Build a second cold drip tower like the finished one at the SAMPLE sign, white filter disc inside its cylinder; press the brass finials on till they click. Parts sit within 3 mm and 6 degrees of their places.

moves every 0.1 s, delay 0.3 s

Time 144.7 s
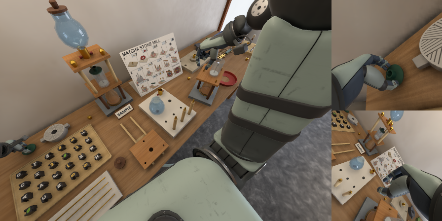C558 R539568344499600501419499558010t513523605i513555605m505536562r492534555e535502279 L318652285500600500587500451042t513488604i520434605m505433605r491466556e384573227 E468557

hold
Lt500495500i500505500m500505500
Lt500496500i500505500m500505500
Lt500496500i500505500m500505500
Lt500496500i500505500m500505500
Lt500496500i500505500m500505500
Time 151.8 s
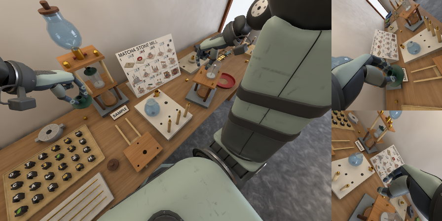C557 R539568344499600501419499558010t513523605i513555605m505536562r492534555e535502279 L435570304499600500466500406015t513476605i520448606m505449605r491464547e401524216 E468557

B493447517
B493443518
B492439519
B492436520
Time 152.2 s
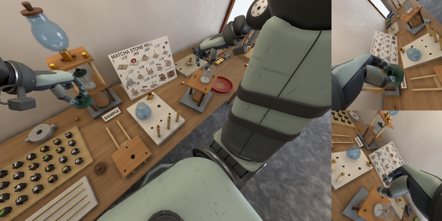C558 R539568344499600500419499558010t513523605i513555605m505536562r492534555e537502280 L435570304499600500466500406015t513476605i520448606m505449605r491464547e404524217 E468557

B492434520
B491432521
B491430522
B491429522
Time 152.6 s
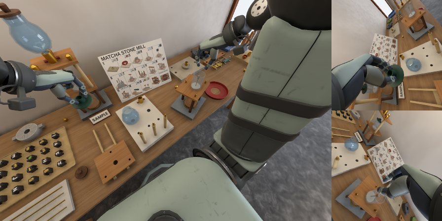C558 R539568344499600501419499558010t513523605i513555605m505536562r492534555e535502279 L435570304499600500466500406015t513476605i520448606m505449605r491464547e401524216 E468557

B491429522
B491430522
B491429522
B491431522
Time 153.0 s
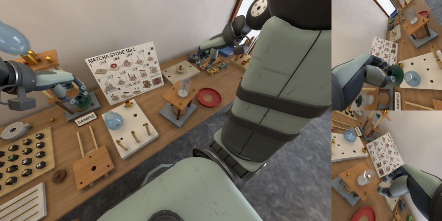C558 R539568344499600501419499558010t513523605i513555605m505536562r492534555e534502279 L435570304499600500466500406015t513476605i520448606m505449605r491464547e401524216 E468557

B492431521
B492433521
B492436520
B492439519
